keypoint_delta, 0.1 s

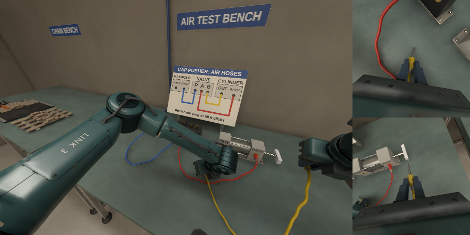R 392 302 224, 26 87 43, 87 -1 -50, 14. L 113 457 323, -12 86 49, 97 0 24, 14. Base. Camera 472, 0 52 85, 100 0 0

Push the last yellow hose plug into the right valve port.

R492503505513501492489501506 L499491500487500496515500503 B500500500
